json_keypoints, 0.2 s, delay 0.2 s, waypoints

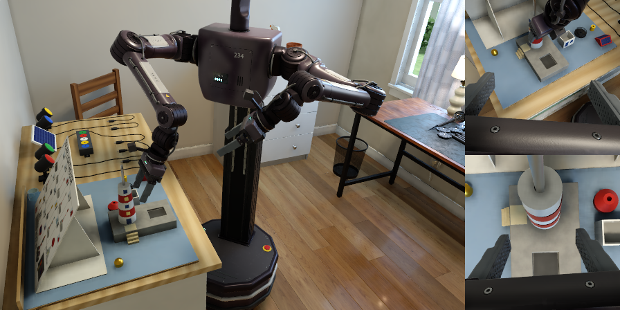R 555 -142 149, 33 -31 -89, -67 -74 0, 76. L 492 129 364, 17 -75 -63, -98 -19 -4, 110. Base. Camera 1403 462 879, -82 -28 -50, -35 94 5
{"right": {"points": [514.8, -104.9, 255.7, 586.9, -106.4, 148.4, 522.2, -177.2, 148.8]}, "left": {"points": [471.1, 219.2, 439.9, 427.8, 116.5, 361.2, 555.4, 140.8, 366.5]}, "base": [0.0, 0.0, 0.000]}

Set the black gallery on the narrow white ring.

{"right": {"points": [447.3, -162.3, 233.5, 517.3, -152.1, 125.3, 463.3, -231.3, 125.4]}, "left": {"points": [470.2, 220.4, 440.3, 427.0, 117.7, 361.4, 554.6, 142.1, 366.9]}, "base": [0.1, 0.1, 0.000]}
